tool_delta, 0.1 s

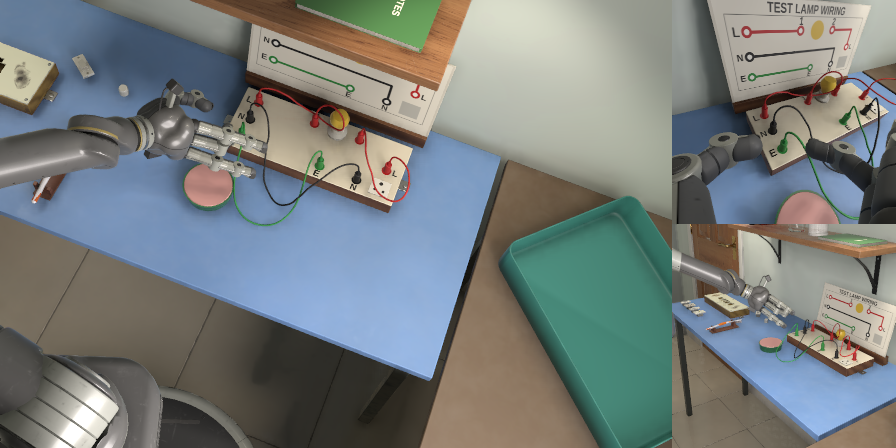R -83 1269 797, 70 48 53, 64 -9 -76, 45, tips 0 -35 158, 30 121 160, 0 33 160, -30 124 157. Base. Camera 1410, 10 90 42, 99 -11 0

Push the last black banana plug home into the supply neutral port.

R489508465499500500501t500500500i500503497m500500500r500500500 B500500500
